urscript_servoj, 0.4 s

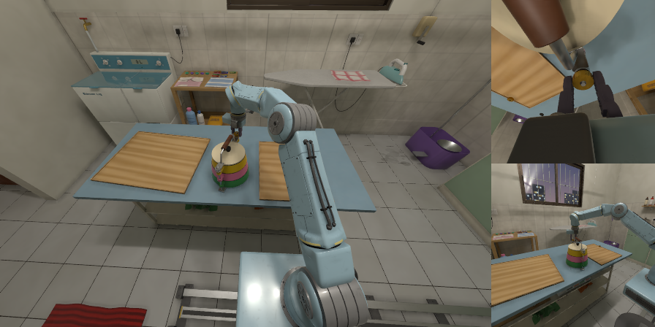R joints -13 50 22 59 -44 88 -149, 662 247 183, 0 -1 -100, 41 91 -1, 27. Torso joints 468. Base. Camera 19 188 675, 67 3 -74, 4 -100 0
servoj([-0.2203, 0.8788, 0.3841, 1.0271, -0.7620, 1.5378, -2.6090])
rq_move(158)
set_torso([0.468])
set_base([0.000, 0.000, 0.0000])

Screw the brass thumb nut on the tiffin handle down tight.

servoj([-0.2393, 0.8669, 0.3434, 1.0411, -0.7116, 1.5174, -2.3614])
rq_move(194)
set_base([0.000, 0.000, -0.0002])
